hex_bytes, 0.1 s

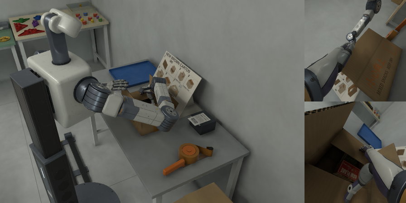R -23 1042 1409, 0 100 1, -47 -1 88, 96, tips 15 -37 105, 21 129 108, 4 132 107, -13 130 104, -31 125 83. L -188 993 1408, 79 61 7, -59 73 35, 29, tips 56 -104 74, 27 -143 97, 4 -153 102, -18 -145 97, -40 -123 85. Base. Camera 1154, 0 59 80, 100 0 0

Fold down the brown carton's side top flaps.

800800800800800800000800800800800800800800800800800800800800800800805802803800800800B0F800800800800800800800800800800800800800800800800800800
